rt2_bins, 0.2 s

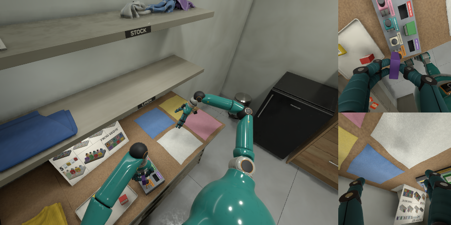R 600 -252 159, 33 41 -85, -79 62 0, 126, tips 0 -75 146, 12 74 147, -12 74 147. L 416 177 175, 0 0 -100, -44 -90 0, 15, tips 0 16 145, 12 -16 146, -12 -17 146. Base. Camera 114 325 949, 50 -51 -70, -68 -74 5

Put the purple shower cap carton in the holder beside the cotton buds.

0 128 128 128 128 128 128 0 128 128 128 128 128 128 128 128 128 127 107 128 127 129 156 253 128 128 128 128 128 128 128 128 128 128 128 128
